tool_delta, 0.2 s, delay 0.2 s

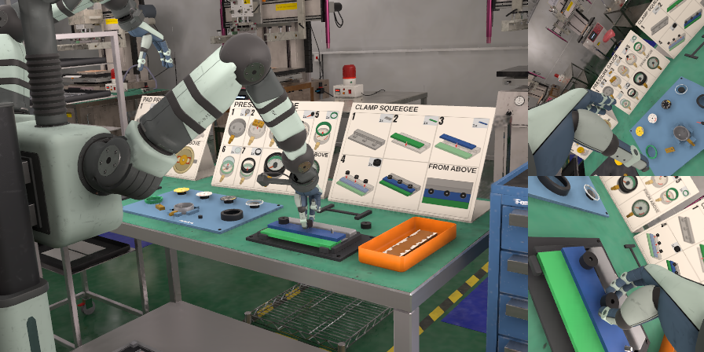R 72 449 1363, -1 100 0, 30 1 95, 19, tips 12 23 104, 20 53 105, 5 55 105, -9 37 47. L -288 79 1607, 0 100 0, -64 0 -77, 81, tips 13 10 103, 18 -89 104, 3 -89 105, -11 -90 102. Base. Camera 1298, -1 24 97, 100 6 0

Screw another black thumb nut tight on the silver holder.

R500500501500500592484t503516495i499492497m500492497r500500500 L500499500500500500500 B500500500
